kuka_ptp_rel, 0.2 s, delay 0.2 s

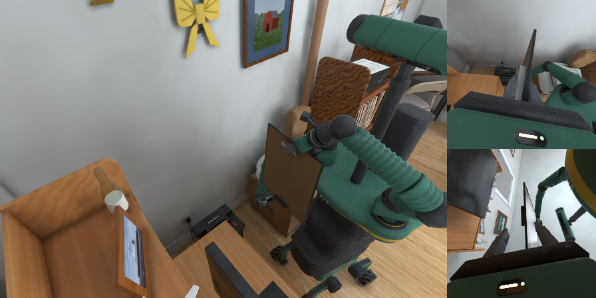R joints 60 120 37 73 -140 -109 35, 392 -159 159, 14 60 79, -99 4 15, 66. L joints 46 48 123 90 146 -74 -15, 389 -80 569, 10 -65 -75, -99 -13 -2, 22. Torso joints 614. Base. Camera 853 457 1169, -26 -71 -65, -92 40 -6

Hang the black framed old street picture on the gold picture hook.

R: PTP_REL {A1 -1.37, A2 -0.92, A3 0.81, A4 1.54, A5 -1.66, A6 -0.34, A7 -1.23}
L: PTP_REL {A1 -0.89, A2 -1.03, A3 0.55, A4 -1.76, A5 0.74, A6 -1.37, A7 0.51}
L: GRIP(0.0)
